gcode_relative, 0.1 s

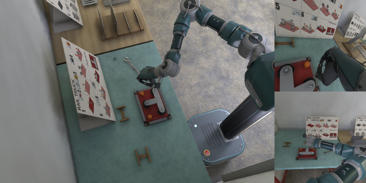R 522 -258 75, 9 8 -99, 73 -68 1, 2, tips 18 34 106, 18 58 108, 7 45 64, -10 42 58, -22 41 52. Base. Camera 730 291 1245, -12 -40 -91, -96 29 0

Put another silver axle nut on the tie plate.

G91 G1 X-11.5 Y9.6 Z0.1 A0.1 B0.2 C3.6 S0.6
